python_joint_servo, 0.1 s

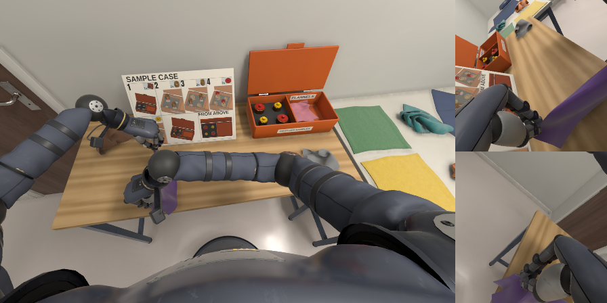R joints 45 -1 -79 101 45 -69 1, 305 208 978, 0 0 -100, 1 100 0, 0, tips 14 36 125, 23 46 124, 6 49 126, -10 43 56, -22 42 51. L joints 49 48 -57 87 97 -71 -64, 514 206 977, 1 0 -100, 0 100 0, 0, tips 16 -39 125, 24 -50 126, 6 -49 125, -10 -43 56, -22 -42 51. Torso joints 829. Base. Head -8 58. Camera 119 -9 1526, 52 -7 -85, -14 -99 0
right.servo_j([0.783, -0.020, -1.370, 1.757, 0.790, -1.210, 0.011])
right.gripper.move(0.000)
right.move_thumb(0.014, 0.036, 0.125)
right.move_index(0.023, 0.046, 0.124)
right.move_middle(0.006, 0.049, 0.126)
right.move_ring(-0.010, 0.043, 0.056)
right.move_little(-0.022, 0.042, 0.051)
left.servo_j([0.861, 0.834, -0.994, 1.524, 1.685, -1.236, -1.119])
left.gripper.move(0.000)
left.move_thumb(0.016, -0.039, 0.125)
left.move_index(0.024, -0.050, 0.126)
left.move_middle(0.006, -0.049, 0.125)
left.move_ring(-0.010, -0.043, 0.056)
left.move_little(-0.022, -0.042, 0.051)
torso.move(0.829)
base.move(0.000, 0.000, 0.000)
head.move(-0.139, 1.013)

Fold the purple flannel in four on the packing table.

right.servo_j([0.850, -0.035, -1.412, 1.806, 0.811, -1.225, 0.110])
right.move_thumb(0.021, 0.080, 0.100)
right.move_index(0.017, 0.028, 0.114)
right.move_middle(0.003, 0.028, 0.112)
right.move_ring(-0.011, 0.043, 0.056)
right.move_little(-0.021, 0.041, 0.051)
left.servo_j([0.863, 0.886, -0.979, 1.607, 1.703, -1.250, -1.075])
left.move_thumb(0.021, -0.084, 0.099)
left.move_index(0.016, -0.027, 0.114)
left.move_middle(0.003, -0.030, 0.112)
left.move_ring(-0.011, -0.043, 0.056)
